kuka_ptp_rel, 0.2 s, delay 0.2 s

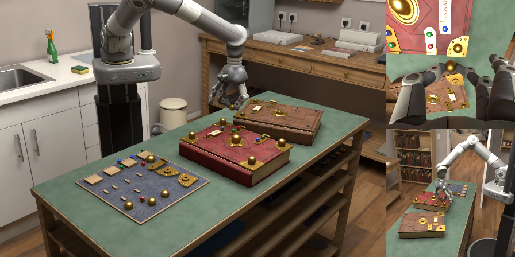R joints -6 52 62 103 -73 71 -138, 410 421 1021, 0 0 -100, -88 -47 0, 21, tips 0 -23 175, 30 95 176, 0 21 177, -30 95 176. Torso joints 867. Base. Camera 1832 -203 1616, -87 27 -42, 30 95 0

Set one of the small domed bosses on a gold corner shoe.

PTP_REL {A1 -5.28, A2 2.21, A3 -0.81, A4 -2.38, A5 -1.56, A6 0.59, A7 -3.91}
GRIP(5.7)
SET_torso({t1 -0.9})
